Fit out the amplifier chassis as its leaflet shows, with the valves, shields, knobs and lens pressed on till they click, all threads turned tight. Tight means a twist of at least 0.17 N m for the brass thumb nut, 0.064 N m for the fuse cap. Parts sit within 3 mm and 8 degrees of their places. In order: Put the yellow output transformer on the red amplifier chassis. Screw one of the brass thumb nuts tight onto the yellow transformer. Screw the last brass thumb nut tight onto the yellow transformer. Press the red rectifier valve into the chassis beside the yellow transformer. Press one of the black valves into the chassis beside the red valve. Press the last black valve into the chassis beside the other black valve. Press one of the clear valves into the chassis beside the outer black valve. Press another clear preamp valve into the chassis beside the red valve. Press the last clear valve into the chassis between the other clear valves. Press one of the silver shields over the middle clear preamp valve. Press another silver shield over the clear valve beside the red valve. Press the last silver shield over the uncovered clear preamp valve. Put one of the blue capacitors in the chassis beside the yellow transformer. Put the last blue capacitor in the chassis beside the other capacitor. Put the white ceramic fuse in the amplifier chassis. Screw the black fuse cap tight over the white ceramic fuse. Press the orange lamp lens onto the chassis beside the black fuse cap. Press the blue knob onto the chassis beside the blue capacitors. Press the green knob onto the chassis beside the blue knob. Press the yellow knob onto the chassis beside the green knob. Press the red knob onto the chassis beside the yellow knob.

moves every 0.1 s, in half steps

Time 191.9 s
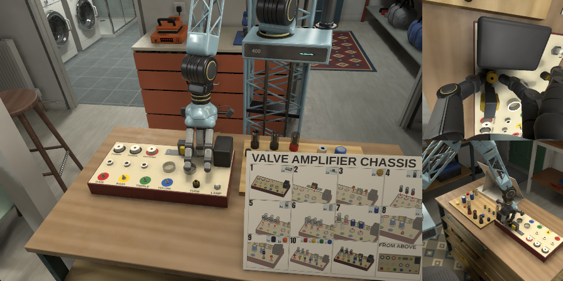C538 R486656441499599488490488401026t500474675i530620661m500523677r470620661e518488500

hold
Rt500499501i500503497r500503497
Rm500496500r500503497
hold
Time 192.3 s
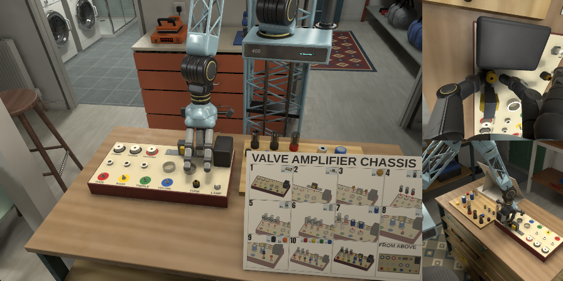C538 R486656441499599488490488401027t500473676i530623658m500523678r470623658e517488500

Rm500496500
Rm500496501
Rm500496501
Rt500507498i500499501m500493497r500499501
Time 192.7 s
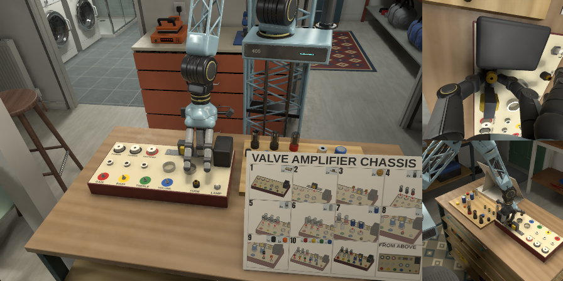C538 R486656441499599488490488401022t500473676i530624657m500518679r470625657e517488500

Rt500518494i500495504m500477489r500495505
Rt500528488i500493506m500463479r500493506
Rt500530486i500492506m500459475r500493506
Ri500492506m500458475r500492506
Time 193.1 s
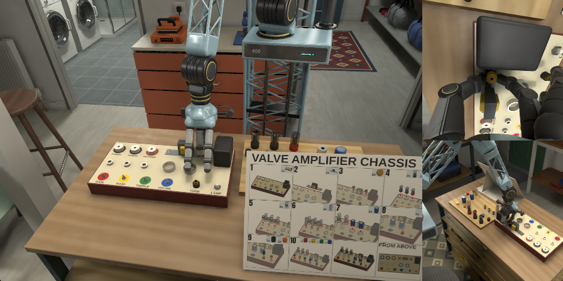C538 R486656441499599488490488401016t500477675i530618662m500516677r470618662e517488500

R501500498500510500500i500492506r500492506
R501500498500522500500i500492505r500492506
R503500500500528500500i500492505m500459476r500492505
R503500500500530500500t500528487i500492505r500493505
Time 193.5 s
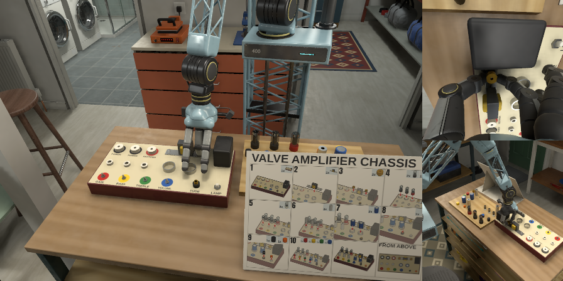C538 R486656441498599489477488403016t500477675i530608669m500516677r470609669e520488498

R501500498502532501500i500492505r500494503
R502500497502532501500i500492504r500496502
R502500497499526502500i500492504r500499500
R501502498500498500500i500494503r500496502
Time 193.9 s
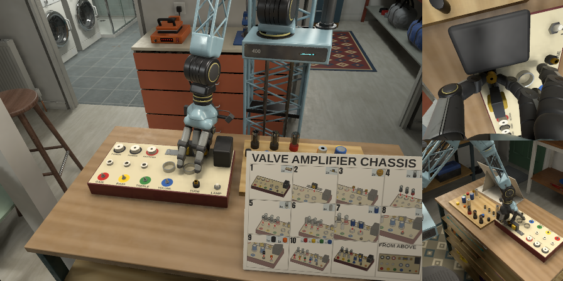C538 R486657441495599490458489410016t500477675i530598675m500516677r470603673e525488495

hold
hold
Rr500497501
hold
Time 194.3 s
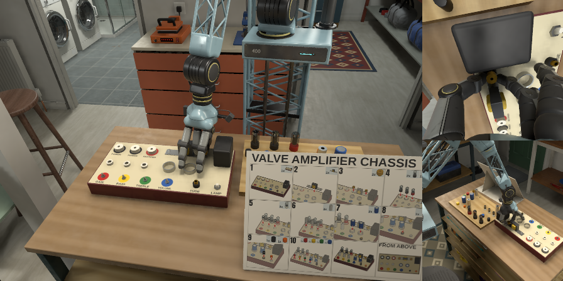C538 R486657441496599490463489408016t500477675i530595676m500516677r470599675e524488496

Rr500497501
R501502498500506500500
R501500498500512500500
R503500500500516500500
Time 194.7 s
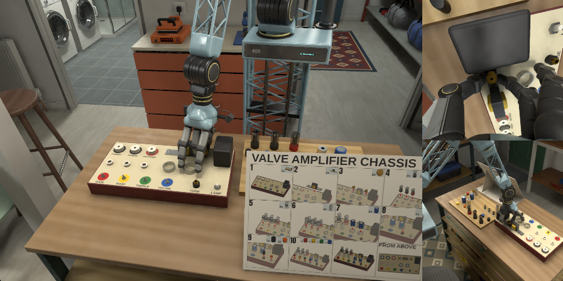C538 R486657441496599490459489410016t500477675i530595676m500516677r470596676e524488495

R503502500500516500500
R503502500500498500500
hold
hold
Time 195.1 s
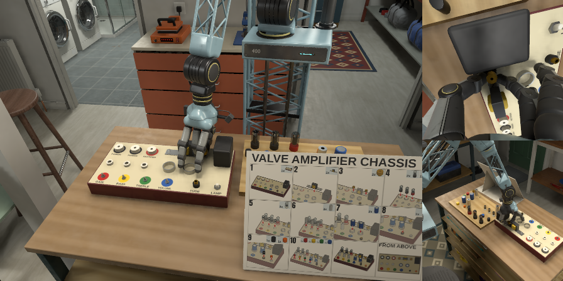C538 R486657441496599490459489409016t500477675i530595676m500517677r470596676e524488495

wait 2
R501500498t500523490m500466482r500499500
Rt500509497m500486495
R501498498t500499500m500499500r500501500
Rm500501500r500501500
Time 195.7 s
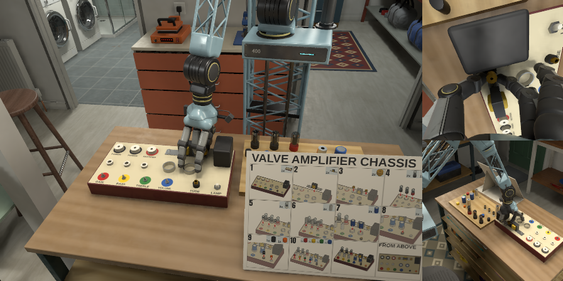C538 R486656441496599490459489410019t500476675i530595676m500517678r470595676e525488495

R503498500
R503496500t500500499m500500499
R503482500t500498499m500501499
R501464498t500493500i500509496m500508500r500508496
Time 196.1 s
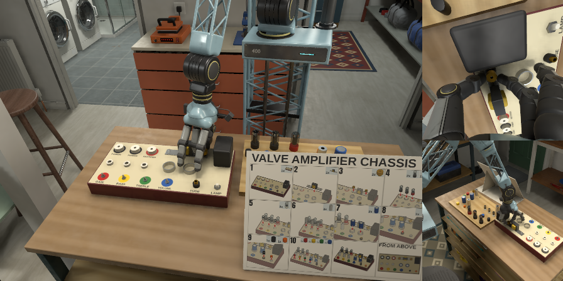C538 R486654442496599490458489410022t500474675i530595676m500519678r470596676e525486497

R503436500t500489500i500517491m500513500r500517490
R507416498500498500500t500493501i500518489m500510501r500518489
R522412492500490500500i500515490r500516489
R540424486503480500500t500500501i500514490r500512491
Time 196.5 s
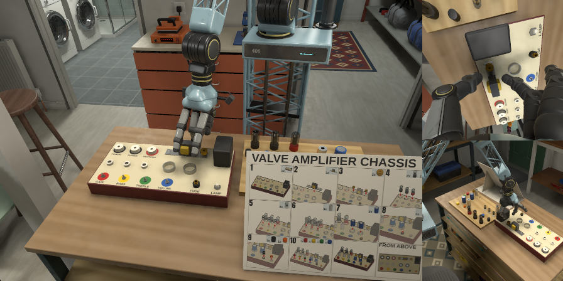C538 R487638441496599489461488409042t500466676i530614666m500531678r470615665e531477506

R556452481503470500500t500501500i500510492r500509493
R564480477503464500500
R567500477503460500500i500504497r500503498
R568506475501460498500
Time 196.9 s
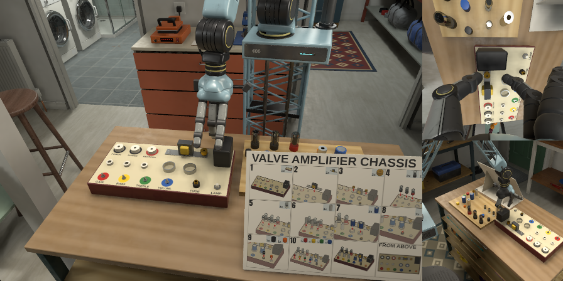C538 R499631437498599490485490402041t500466676i530622659m500531678r470625657e536474509

R570508476501462498500
R569508478500462500500i500501499r500501499
R570510476500460500500
R570510476503460500500
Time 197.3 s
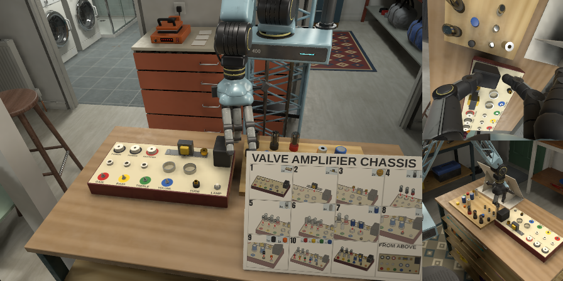C538 R514632432501600490514490401041t500466676i530625657m500531678r470623659e537474508

R568510475503462500500
R568510475500462500500
R567510477500462500500
R570508476500462500500
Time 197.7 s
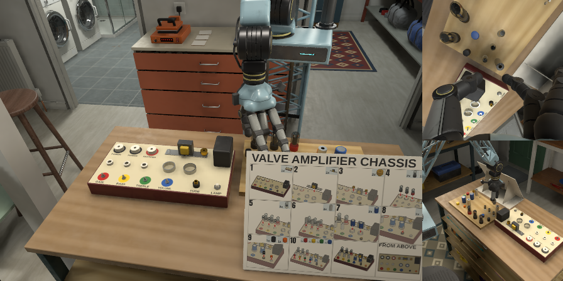C538 R528634428503600492541491409041t500466676i530625657m500531678r470623659e539476504

R568510475500462500500
R568510475500460500500
R569510478503460500500
R569510478503462500500
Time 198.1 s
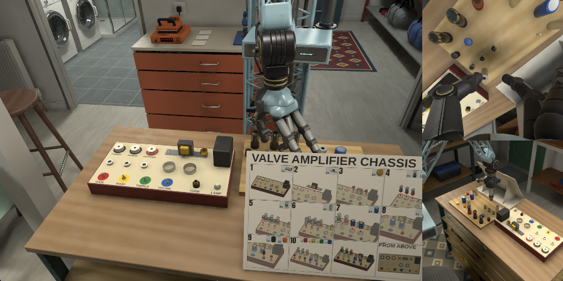C538 R542635423505600494566492425041t500466676i530625657m500531678r470623659e541479500

R570508476500462500500
R570510476500462500500
R568510475500462500500
R570510474500462500500
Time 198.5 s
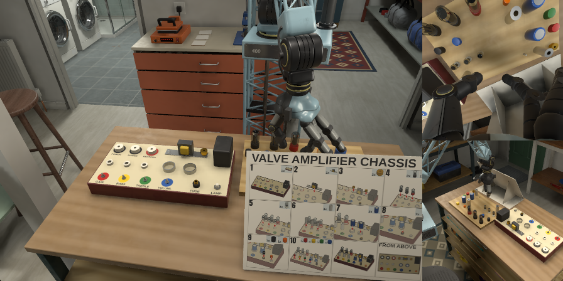C538 R556637418506600496584492446041t500466676i530625657m500531678r470623659e543482494

R567510477500462500500
R569510478500462500500
R570510476502460501500
R570510476502460501500
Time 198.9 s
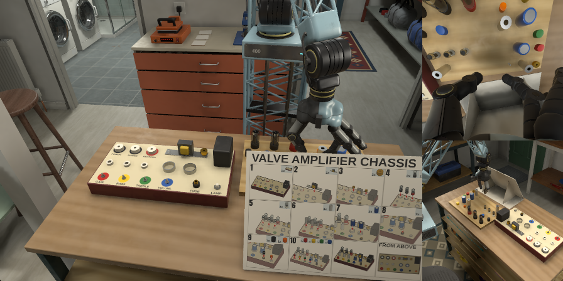C538 R570638413507600498596493473041t500466676i530625657m500531678r470623659e546486488

R568510475500462500500
R567510477500462500500
R570510476500462500500
R570510476499462502500
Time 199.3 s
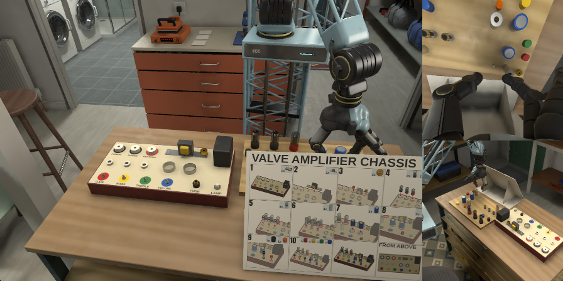C538 R585639408506600501600494501041t500466676i530625657m500531678r470623659e549492482

R570510476499462502500
R569510478500460500500
R568510475500462500500
R568516475500462500500
